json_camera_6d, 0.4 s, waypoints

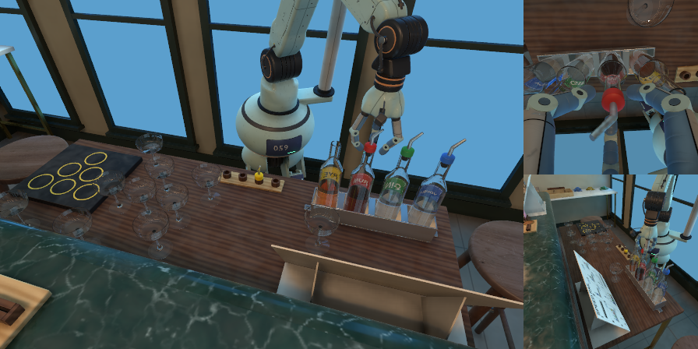R 274 -75 772, 1 77 64, -63 -49 60, 44, tips 0 -30 147, 26 15 147, -26 15 147. Base. Camera 714, -1 -76 -64
{"arm": {"position": [0.274, -0.075, 0.772], "rotation": [-0.773, 0.408, -0.486, -0.635, -0.488, 0.599], "gripper": 0.044, "thumb": [0.000, -0.030, 0.147], "index": [0.026, 0.015, 0.147], "middle": [-0.026, 0.015, 0.147]}, "base": [0.000, 0.000, 0.000]}

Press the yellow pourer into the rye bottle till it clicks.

{"arm": {"position": [0.273, -0.105, 0.749], "rotation": [-0.767, 0.418, -0.487, -0.641, -0.481, 0.598], "gripper": 0.049, "thumb": [0.000, -0.033, 0.147], "index": [0.028, 0.016, 0.147], "middle": [-0.029, 0.016, 0.147]}, "base": [0.000, 0.000, 0.000]}
